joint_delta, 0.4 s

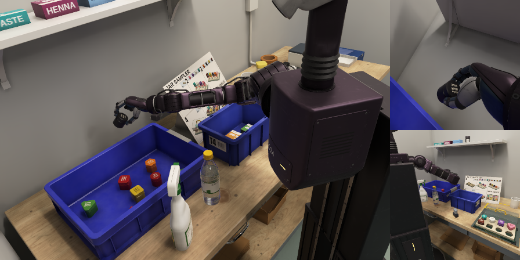R joints -20 57 19 109 -3 -34 76, 485 -488 274, 69 -17 -71, 59 -45 67, 34, tips 13 14 105, 20 61 105, 5 61 105, -9 35 47, -18 35 43. Torso joints 866. Base. Camera 380 502 846, -12 -81 -57, -97 21 -9

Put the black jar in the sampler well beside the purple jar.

R272487765651617244423485t501518496i499490498m500491498r500500500l500500500 B500500500
